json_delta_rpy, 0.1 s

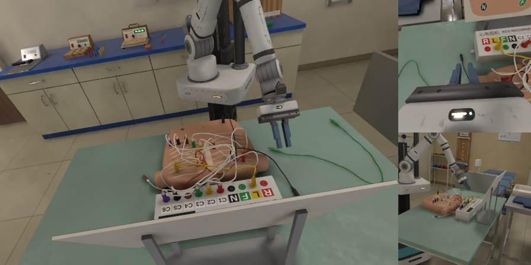R 470 450 913, 61 35 -71, 50 -87 0, 15. Base. Camera 992 486 1374, -67 -41 -62, -42 90 -14

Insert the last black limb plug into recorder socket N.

{"arm": {"position": {"x": 3.7, "y": 3.8, "z": -20.5}}}
